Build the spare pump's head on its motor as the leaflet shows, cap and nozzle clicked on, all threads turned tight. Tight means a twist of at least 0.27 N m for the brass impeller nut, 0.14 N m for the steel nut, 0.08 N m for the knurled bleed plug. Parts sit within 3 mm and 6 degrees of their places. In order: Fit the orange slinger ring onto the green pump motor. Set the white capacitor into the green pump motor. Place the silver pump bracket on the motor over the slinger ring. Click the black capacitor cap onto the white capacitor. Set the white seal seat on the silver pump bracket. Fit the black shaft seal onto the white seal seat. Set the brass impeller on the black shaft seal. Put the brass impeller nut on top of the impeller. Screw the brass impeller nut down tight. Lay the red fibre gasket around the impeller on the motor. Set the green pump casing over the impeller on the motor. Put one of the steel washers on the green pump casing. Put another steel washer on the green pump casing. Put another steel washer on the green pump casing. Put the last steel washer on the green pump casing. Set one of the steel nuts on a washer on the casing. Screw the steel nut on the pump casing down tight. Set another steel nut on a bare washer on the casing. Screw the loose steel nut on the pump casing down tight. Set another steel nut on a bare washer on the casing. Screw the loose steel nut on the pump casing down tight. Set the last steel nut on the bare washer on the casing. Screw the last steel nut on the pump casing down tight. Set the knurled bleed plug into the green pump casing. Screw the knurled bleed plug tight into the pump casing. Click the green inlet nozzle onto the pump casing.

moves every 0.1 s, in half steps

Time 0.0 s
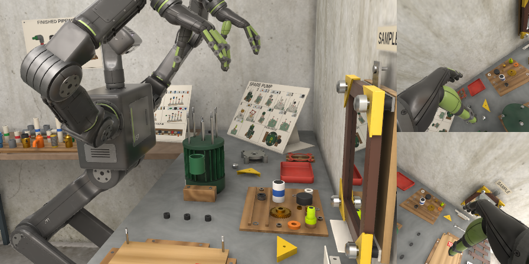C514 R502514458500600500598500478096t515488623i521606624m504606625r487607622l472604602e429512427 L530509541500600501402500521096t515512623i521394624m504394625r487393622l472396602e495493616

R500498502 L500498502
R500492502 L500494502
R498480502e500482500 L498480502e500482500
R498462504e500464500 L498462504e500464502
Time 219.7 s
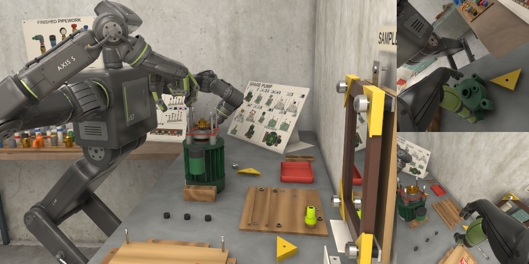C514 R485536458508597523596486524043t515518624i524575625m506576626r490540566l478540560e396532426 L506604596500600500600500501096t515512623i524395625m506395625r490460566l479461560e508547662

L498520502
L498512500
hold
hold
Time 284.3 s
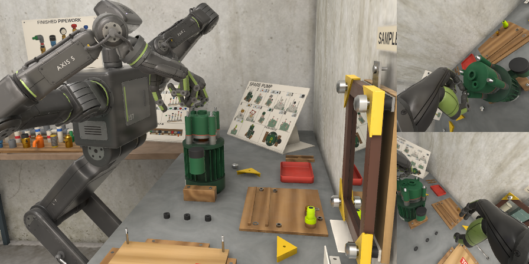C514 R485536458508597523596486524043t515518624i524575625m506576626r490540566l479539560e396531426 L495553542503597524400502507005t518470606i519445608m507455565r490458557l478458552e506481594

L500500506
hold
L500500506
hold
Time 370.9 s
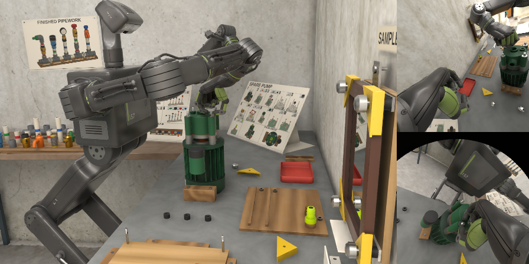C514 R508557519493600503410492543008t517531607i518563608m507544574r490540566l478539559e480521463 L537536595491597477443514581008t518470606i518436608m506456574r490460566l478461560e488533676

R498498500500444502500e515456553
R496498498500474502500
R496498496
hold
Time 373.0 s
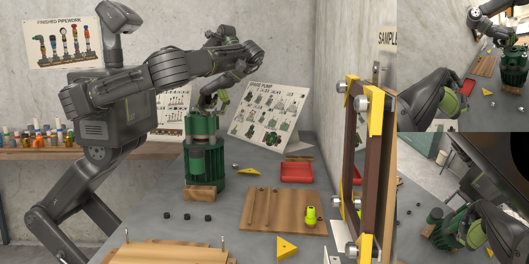C514 R508558519490600501403490520002t517534606i518558607m507544570r490541562l479540556e482516469 L536536595491597477443514581008t518470606i518436608m506456574r490460566l478461560e488533676

R500500498500592498500t501510495i502490495m500500499r500501499l500501499
R500500494502614500500
R498500494502620500500t502511494i502490495m500500498e432528400
R498498494500620500500
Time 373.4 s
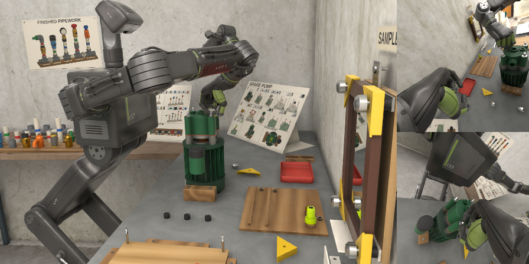C514 R508559519495600506443492581002t517534606i519557607m507544568r490542561l479540555e471517452 L537537595491597477443514581008t518470606i518436608m506456574r490460566l478461560e488533676

R496498494502620500500t502512494i502489494r500500499l500500499e409492419
R496498494502614500500t502513493i502488493
R494498496502606500500e412450459
R494498498504572500500t504514492i503486492m500500499r500500499
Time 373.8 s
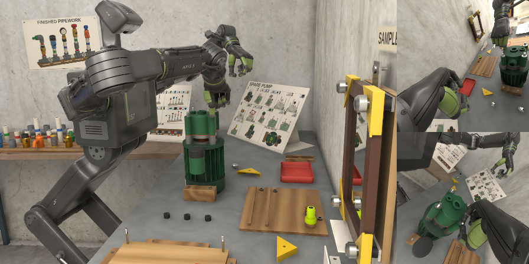C514 R509559518501600507522493597000t516536606i519557607m507544567r490542560l478540554e452512439 L536536595491597477443514581008t518470606i518436608m506456574r490460566l478461560e488533676

R496498498504532500500t503513492l501500499
R498498496500510498500t504514492i502486493
Rt505516490m499499498r499501499
Rt505517489m499499498
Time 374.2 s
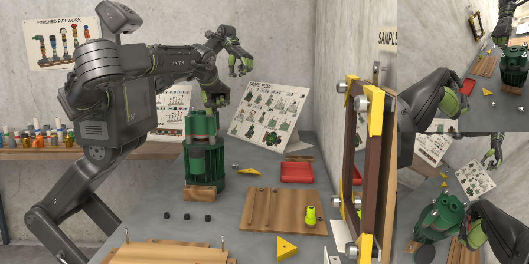C514 R509558519502600508535492593001t515534607i519556606m507545568r490542559l479540554e449510438 L537536595491597477443514581008t518470606i518436608m506456574r490460566l478461560e488533676

R496500494t504515491i502488494l500500499
Rt501507497i500495498m500500499r500499500l500501500
R496498494t500499500i499500500m500500501l501500500
R496494494498494500500t500496501i500502500l501500501
R498492494498486500500t500494501i500504499
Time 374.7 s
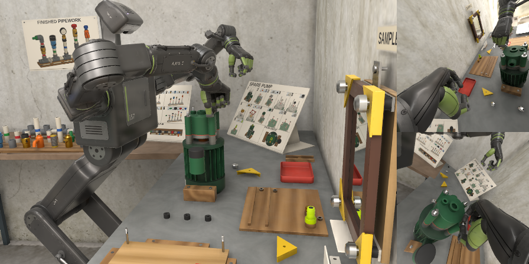C514 R509559519502600508534492594002t515534607i519557607m507545568r490541559l478541554e449510438 L537536595491597477443514581008t518470606i518436608m506456574r490460566l478461560e488533676

R498492496500486500500t500495500
Rt500499499
Ri499502501m500499502r500500502l500500501
Rt501501499i499502501m500499504r500498503l500498503
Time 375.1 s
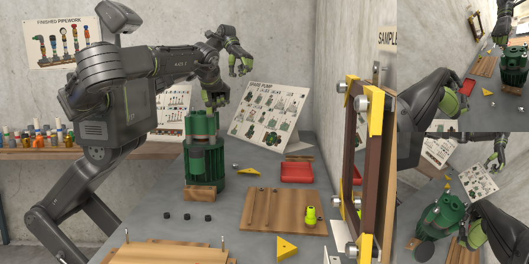C514 R508558518501600508528492596007t516531607i519560606m507545569r490541559l478541554e450511438 L536536595491597477443514581008t518470606i518436608m506456574r490460566l478461560e488533676

Ri499502501r500498503l500499504
Rt502500500m499499503r500499503l501499504
Rm499500502l501500502
R498500498r500500502l501500502
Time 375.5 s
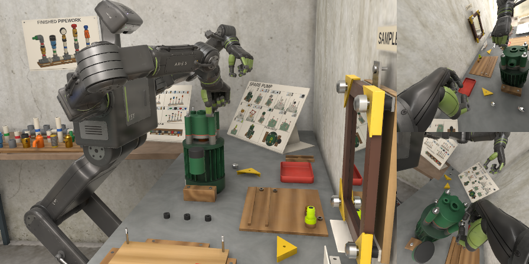C514 R509558518501600508528492596007t517531606i518562607m506544573r490539563l479539559e450511438 L536536595491597477443514581008t518470606i518436608m506456574r490460566l478461560e488533676

R498506498t500503500i500497501m500500501r500501503l500500501
Rt500505500i500496501
Ri501495500
Rt500499500i501494500
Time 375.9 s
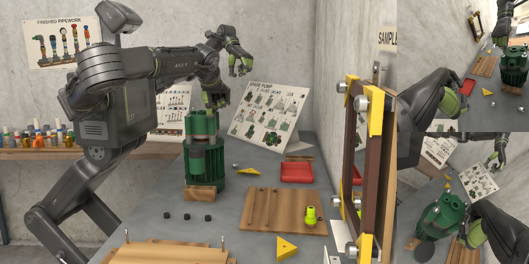C514 R509559518502600508528492596002t517534607i518559608m506544574r490540566l479539559e450512438 L536536595491597477443514581008t518470606i518436608m506456574r490460566l478461560e488533676

Ri501495500
Rt501504497i501494497m500500499r500500499l500500499
R496500496498500500500t502515492i503486491m500500497r500500497l500500498
Rt503524486i504480485l501500497
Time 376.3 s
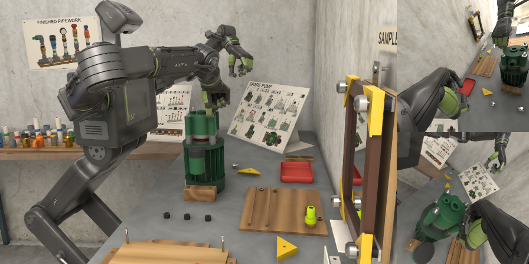C514 R509559519502600508528492596001t517534607i519555607m507545574r490540564l478539558e450512438 L536536595491597477443514581008t518470606i518436608m506456574r490460566l478461560e488533676

Rr500500497l501501497
Rt504524484m500500497r500500497
Rr500500497l501501498
Ri503481488m500500497r500500497l500501498
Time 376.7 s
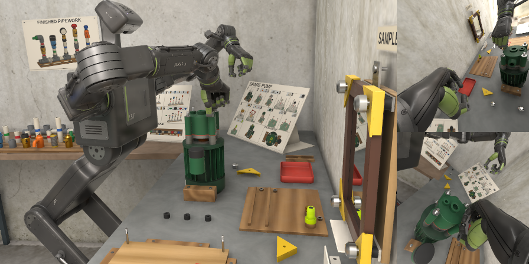C514 R508558519502600508528492596002t516534608i520555606m507546572r490540561l479540556e450512438 L536536595491597477443514581008t518470606i518436608m506456574r490460566l478461560e488533676

Rm499500497r500500497
Rl500500498
R500500492t504520487i503485491m500499499r500500499l501500500
R500498492498498500500t502509494i500496498m500497501r500500504l501499503
R500496492494468500500t501499498i498506501m500496503r500499506l500499505
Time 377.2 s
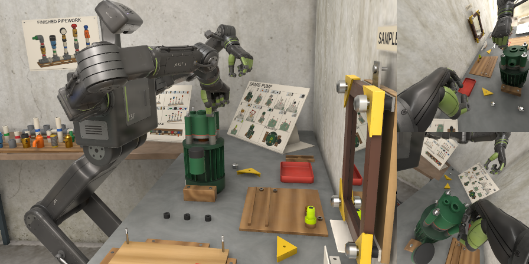C514 R508558519502600508527492596002t516534608i519555606m507547571r491540559l478540554e450512438 L536536595491597477443514581008t518470606i518436608m506456574r490460566l478461560e488533676

R500496492488428501500t501497499i498508502l500499505e564514537
R500492496490406501500t501495500r499501504e581516552
R500490502494400500500m500500501e583518562
R496498504498398500500t500499500i500501500e582520570
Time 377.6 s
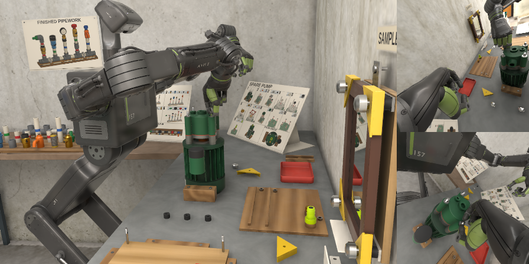C514 R508558518499600503467497594007t518531607i518563608m506543574r490540566l478539559e465516446 L537536594491597477443514581008t518470606i518436608m506456574r490460566l478461560e488533676

R496498502498402500500
R496498500500432500500
R496498500500472502500
hold
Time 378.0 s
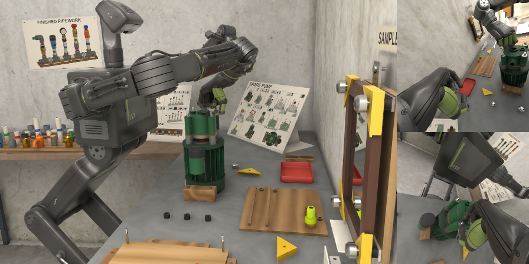C514 R508557519497600502427496568007t517531606i518563608m507544574r490540566l478539559e475519456 L537537595491597477443514581008t518470606i518436608m506456574r490460566l478461560e488533676

hold
hold
hold
hold
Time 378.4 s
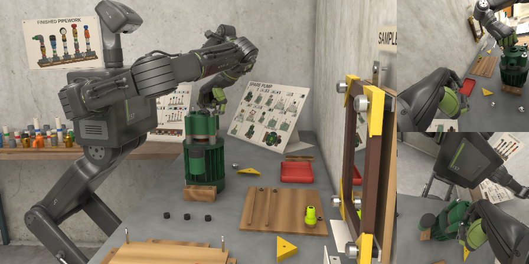C514 R508558519496600502427496568007t517531606i518563608m507544574r490540566l478539559e475519456 L536536595491597477443514581008t518470606i518436608m506456574r490460566l478461560e488533676

hold
R498502498500498498500
R498504498t500505500i500495500
hold
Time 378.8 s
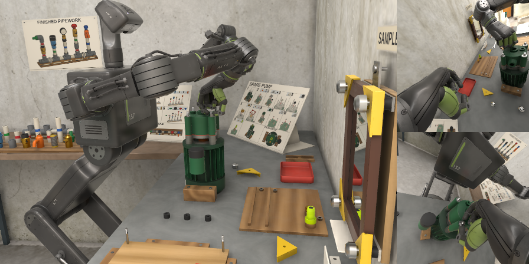C514 R508558519497600502426497567006t517532606i518562608m507544574r490540566l478539559e475519456 L537536595491597477443514581008t518470606i518436608m506456574r490460566l478461560e488533676

Ri501495500
Rt500498500i500499500
Rt501506496i502492496m500500498r500500499l501500499
Rt502515491i503485490m500500497r500500497l501500497
Rt503521487i504480486
Rm500500497r500500497
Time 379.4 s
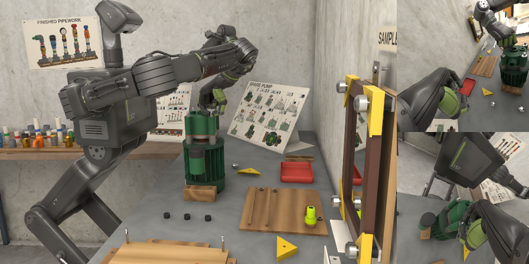C514 R508558519497600502426497567002t518535606i519559608m507544572r490540564l479539557e475519457 L537536595491597477443514581008t518470606i518436608m506456574r490460566l478461560e488533676

Rt503522486i504479485m500500497r500500497l501500498
Rm500500497l501501498
Rm500500497r500500497l501501498
R496500498500508500500m500500497r500500497l500500498
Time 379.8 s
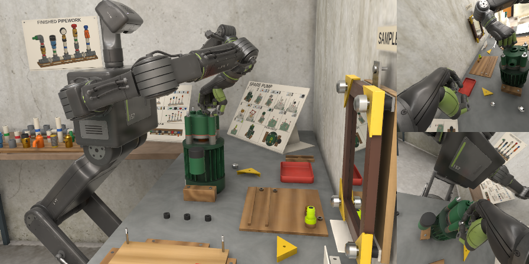C514 R508558519497600502426497567001t519535606i518559608m507544568r490540561l479540555e475519457 L537536595491597477443514581008t518470606i518436608m506456574r490460566l478461560e488533676

R496500496504544504500e470494466
R498500496508574506500m500500497r500501497l500500498
R496498496508558506500
Rm500500497l500501498
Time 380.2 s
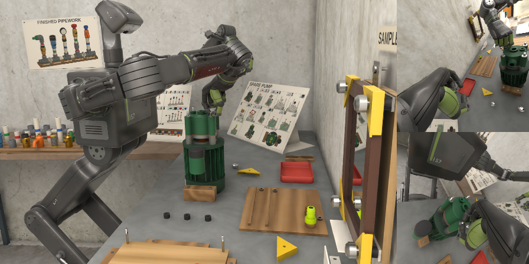C514 R508558519496600507455492589001t518535606i518559609m507544565r490541558l479540553e468519448 L536536595491597477443514581008t518470606i518436608m506456574r490460566l478461560e488533676

hold
Rm500501498r500501499l500501499
R496500500500506498500
R496500498500536498500
